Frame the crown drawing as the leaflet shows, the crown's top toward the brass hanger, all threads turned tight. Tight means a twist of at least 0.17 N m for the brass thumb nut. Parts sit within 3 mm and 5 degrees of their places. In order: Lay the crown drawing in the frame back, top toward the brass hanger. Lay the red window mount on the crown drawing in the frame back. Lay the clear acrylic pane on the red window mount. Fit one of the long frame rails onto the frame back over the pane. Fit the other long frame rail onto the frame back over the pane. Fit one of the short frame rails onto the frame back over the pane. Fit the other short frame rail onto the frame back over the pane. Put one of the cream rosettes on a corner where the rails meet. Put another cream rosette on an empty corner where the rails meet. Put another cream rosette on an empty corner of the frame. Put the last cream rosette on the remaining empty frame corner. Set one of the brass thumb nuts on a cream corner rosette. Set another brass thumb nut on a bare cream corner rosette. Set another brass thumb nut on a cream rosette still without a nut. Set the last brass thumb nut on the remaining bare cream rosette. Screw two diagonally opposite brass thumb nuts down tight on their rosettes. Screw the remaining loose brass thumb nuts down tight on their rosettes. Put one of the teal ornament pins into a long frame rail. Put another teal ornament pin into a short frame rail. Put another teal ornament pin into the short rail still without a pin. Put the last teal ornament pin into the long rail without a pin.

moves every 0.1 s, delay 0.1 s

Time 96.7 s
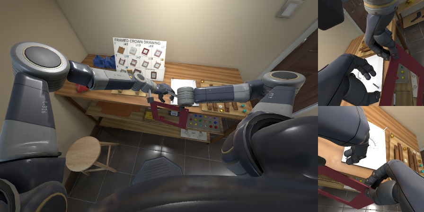C558 R536640335496599486545514588000t515541624i525552626m506553625r490543555l478541551e601566311 L515634347523597502408522467032t514477625i524429626m506430625r490459566l479461559e430543301 E487557

L491494501498494497500
L485491502497490495500
L482489504497487494500
L480488504496486494500
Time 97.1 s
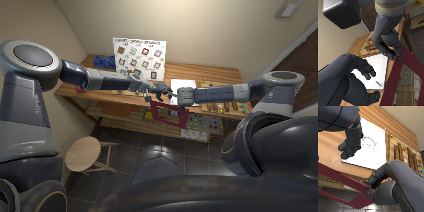C558 R536640334496599486545514588000t515541624i525552626m506553625r490543555l478541551e601567311 L511632348526596502412525459032t514477625i524430626m506430625r490459566l479461559e427541300 E487557

L480487504495485493500
L480486504495484492500
L480487504495484492500
L480488504495485492500
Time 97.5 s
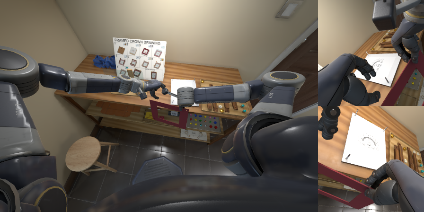C558 R536640335496599486545514588000t515541624i525552626m506553625r490543555l478541551e601567311 L502626350537593503429530436032t514477625i524430626m506430625r490459566l479461559e415542295 E487557

Rt506539478i493478489 L480489504495485492500
R499495496499500501500 L481489503495485492500
R499489492497499502500 L482489503494485493500
R500485489495499503500 L483490503494485492500
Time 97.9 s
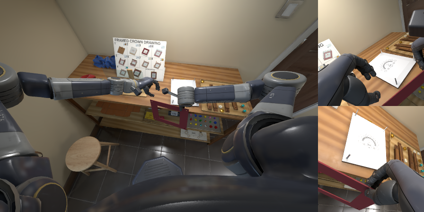C558 R536639334496599486545515588000t515542624i524553626m506553625r490543555l478541551e602566310 L495622352546589506447532421032t514477625i524430626m506430625r490459566l479461559e405545289 E487557

R501484489494499504500 L483491502494485492500
R502484491493500504500 L484492502494485492500
R504484493492502505500 L485492502493486491500
R507484494490503506500 L485493502493486491500
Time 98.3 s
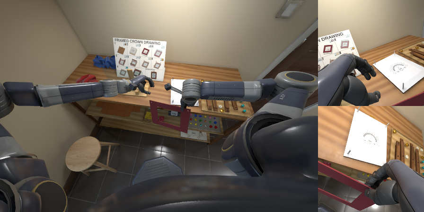C558 R536632330490596475543526586000t514542624i523553626m506553625r490543555l478541551e606564307 L488617354556582510474529408032t514477625i524430626m506430625r490459566l479461559e397549283 E487557

R510484495489504507500e514492483 L486495501492486492500
R512483495489504507500 L488496500492487492500
R512482495489504507500 L489497500492487491500
R512482495489504507500 L489499499491487491500
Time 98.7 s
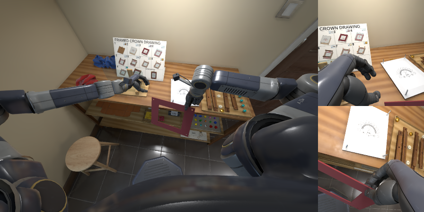C558 R540625327481591463544542579000t515542624i523553626m506553625r490543555l478541551e612560300 L483615355563577512494521402032t514477625i524430626m506430625r490459566l479461559e391553278 E487557

R512483496489504507500 L490500499490488491500
R511485497490504506500 L492500499490488491500
R510488498491503505500 L493501499490488491500
R508491498494504504500 L494503498489489491500
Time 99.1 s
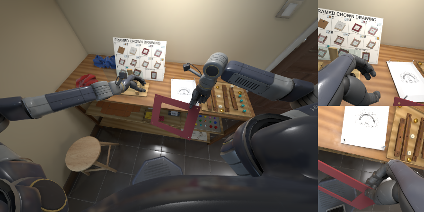C558 R545617326468580449544560567000t515542624i523553626m506553624r490543555l478541551e617560293 L479614355572568515517504402032t514477625i524430626m506430625r490459566l479461559e388558274 E487557

R505494499497506504500 L495504498489490492500
R503497498498509503500 L496505497488490492500
R503498498498512503500 L497506497488490491500
R504497498498514504500e505500489 L498507497487491491500
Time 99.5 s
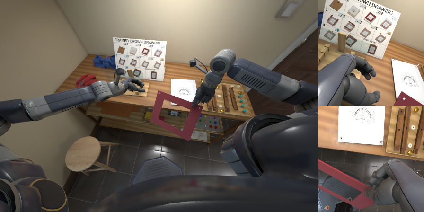C558 R547615325459576449547566559000t515542624i523553626m506553624r490543555l478541551e619561289 L477616354578561515532483407032t514477625i524430626m506430625r490459566l479461559e388560273 E487557

R504496498499514504500e505500488 L500507496487491491500e503494504
R504496498499514503500 L501507496487492491500e504496505
R504497498498514503500 L502508497487493491500e505498506
R504498498498515504500t505538478i494477488m499484491 L503510497486493491500e505498507
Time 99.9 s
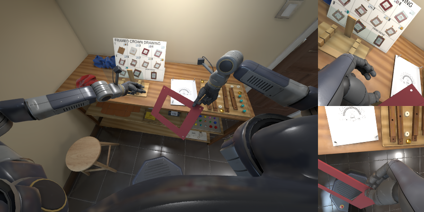C558 R548614325445572458555569546000t515542624i523553626m506553624r490543555l478541551e621563284 L477620353584552515539461417032t514477625i524430626m506430625r490459566l479461559e388561274 E487557

R504498499499515504500 L503510497486493491500e505498507
R504497499499514504500 L504509496486494491500
R504497498498514503500 L505509496486494491500
R504497497498514503500 L506510496486495491500
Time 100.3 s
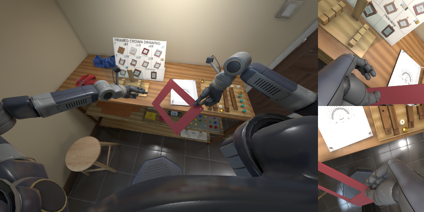C558 R550613326433567470560574531000t514541624i525552626m506553625r490543555l478541551e623564277 L479624353589543514540439432032t514477625i524430626m506430625r490459566l479461559e390560276 E487557

R504497498499514504500 L506510497486495491500
R504497499499514504500 L507510497485495491500
R504497499499514504500 L508510496485495490500
R503497498499514503500 L508510496486496490500e505519501
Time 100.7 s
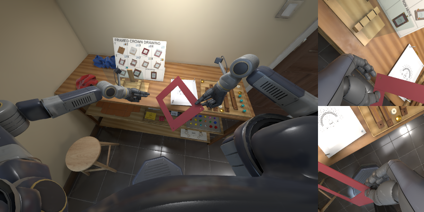C558 R552612326424563483561577516000t514541624i525552626m506553625r490543555l478541551e624566272 L482628352594532513534420450032t514477625i524430626m506430625r490459566l479461559e391567277 E487557

R503497498498514503500 L507510497486496490500
R503498498498512503500 L507510497486496490500
R503498498499511503500 L508510497485497490500
R502498498500508502500 L509510497485497491500
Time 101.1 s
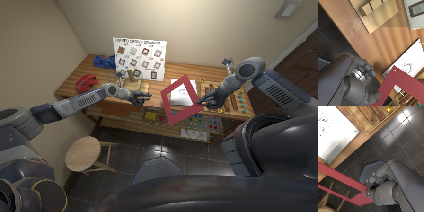C558 R553611327420560496560580504000t514541624i525552626m506553625r490543555l478541551e625568266 L485632351597521513524408468032t514477625i524430626m506430625r490459566l479461559e394576277 E487557

R501498499500505502500e501498495 L509510497486497491500
R500499499500503501500 L508510496486497490500
L508510497485497490500
L508509497486498491500
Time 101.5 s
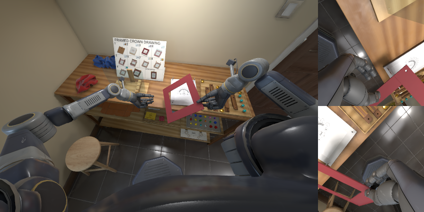C558 R553610327419558503558581497000t514541624i525552626m506553625r490543555l478541551e625568263 L490636350599508514509401493032t514477625i524430626m506430625r490459566l479461559e398584278 E487557

L508509497487498492500
L506507497490499494500
L504505497493499495500
L502502498496499497500
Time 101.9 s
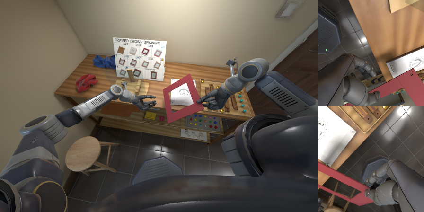C558 R553610327419558503558581497000t514541624i525552626m506553625r490543555l478541551e625567263 L493639349599499516498401511032t514477625i524430626m506430625r490459566l479461559e403591279 E487557

L501500499498500499500
hold
hold
hold
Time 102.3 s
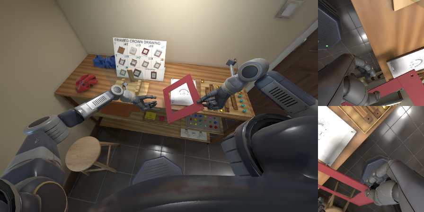C558 R553610327419558503558581497000t514541624i525552626m506553625r490543555l478541551e625567263 L494640349599498516496401514032t514477625i524430626m506430625r490459566l479461559e404592279 E487557

hold
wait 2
L498500498
hold
hold
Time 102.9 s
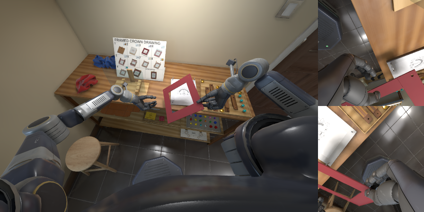C558 R553610327419558503558581497000t514541624i525552626m506553625r490543555l478541551e625567263 L493640349599498516496401514032t514477625i524430626m506430625r490459566l479461559e404592279 E487557

L500499499
L501500499
L507504497500499499500
L515508495500497499500
L521511495500496499500
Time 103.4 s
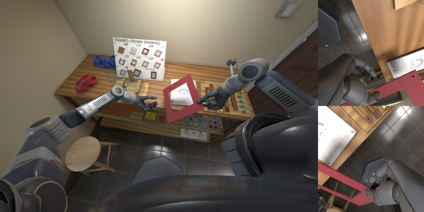C558 R553610327419558503558581497000t514541624i525552626m506553625r490543555l478541551e625567263 L496641349598497517495401514032t514477625i524430626m506430625r490459566l479461559e405593279 E487557

L523511495500496499500
L522505497500497499500
L519497500
L516492502
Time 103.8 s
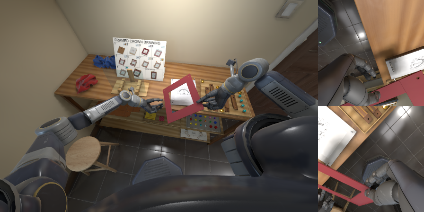C558 R553610327419558503558581497000t514541624i525552626m506553625r490543555l478541551e625567263 L504645348597496522493401514032t514477625i524430626m506430625r490459566l479461559e408596279 E487557

L513490503e507492511
L510491503
L507493501
L503496500
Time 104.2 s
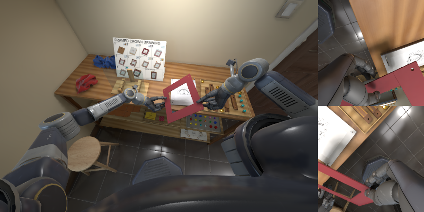C558 R553610327419558503558581497000t514541624i525552626m506553625r490543555l478541551e625567263 L511641350597496522493401514032t514477625i524430626m506430625r490459566l479461559e411594283 E487557

hold
hold
Lt501495500i500505500m500504500
L500499499t501494500i500506500m500505500
Ri493477488 Li500506500m500505500
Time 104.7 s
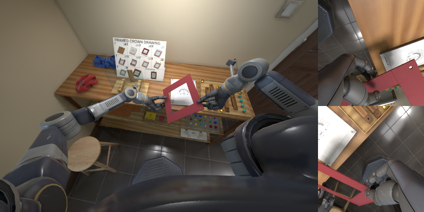C558 R553610327419558503558581497000t514541624i525552626m506553625r490543555l478541551e625568263 L512641350597496522493401514028t515475625i524432626m506431625r490459566l479461559e412594284 E487557

Lt500495500i500506500m500505500
Lt500495500i500506500m500505500
Li500506500m500505500
Lt500495500i500506500m500505500
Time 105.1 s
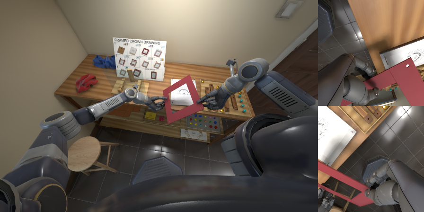C558 R553610327419558503558581497000t514541624i524552626m506553625r490543555l478541551e625568263 L512641350597496522493401514014t515468625i524440626m506438625r490459566l479461559e412594284 E487557

Lt500495500i500506500m500505500
Lt500495500i500506500m500505500
Lt500495500i499506500m500505500
Lt500500499i499502499m500506500
